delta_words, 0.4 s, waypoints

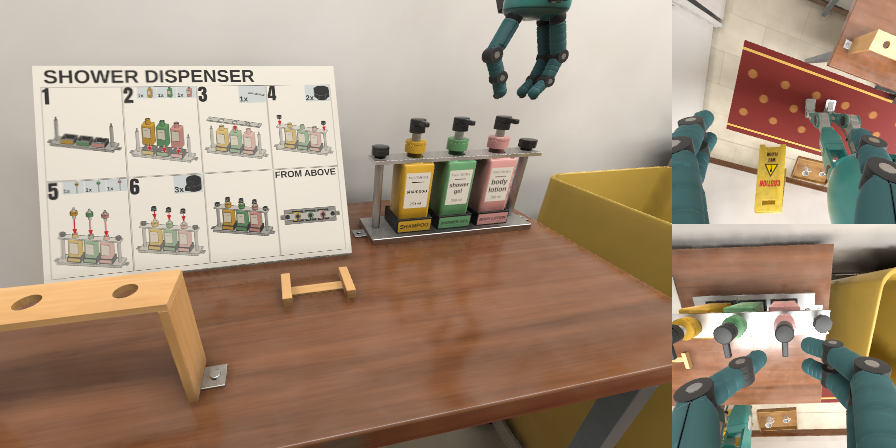R 273 27 510, 0 100 1, 98 0 22, 33, tips 0 -25 145, 12 24 146, -12 25 147. L -445 -88 -54, 0 100 0, 89 0 45, 126, tips 0 75 145, 12 -74 147, -12 -74 147. Base. Head -27 27. Camera 264, 0 45 89, 100 0 0

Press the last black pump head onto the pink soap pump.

R right 10 up 58 near 49 tipaway 0 open 1t500500500i500500500m500500500 L right 0
